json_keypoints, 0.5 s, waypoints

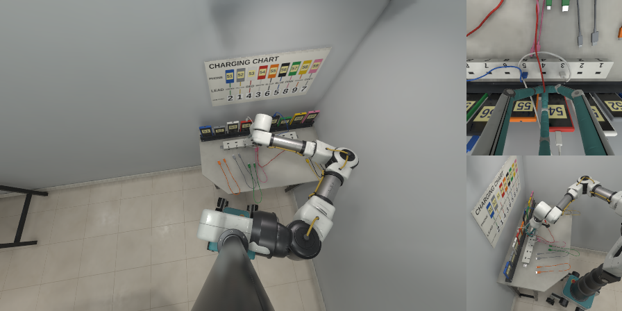R 568 -11 109, 29 10 -95, 15 98 15, 0, tips 0 -4 201, 3 3 200, -4 4 201. Base. Camera 38 5 1080, 35 7 -93, 20 -98 0
{"arm": {"points": [532.9, -23.2, 222.8, 566.3, -20.4, 107.2, 569.4, -0.9, 110.2], "thumb": [0.0, -4.2, 200.8], "index": [3.4, 3.2, 200.4], "middle": [-4.2, 4.1, 201.4]}, "base": [0.0, 0.0, 0.000]}

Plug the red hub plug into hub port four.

{"arm": {"points": [509.1, -26.8, 226.4, 563.3, -24.8, 117.6, 567.8, 13.1, 127.6], "thumb": [0.0, 12.4, 194.3], "index": [-14.5, -8.5, 191.8], "middle": [15.6, -8.9, 191.7]}, "base": [0.0, 0.1, 0.000]}
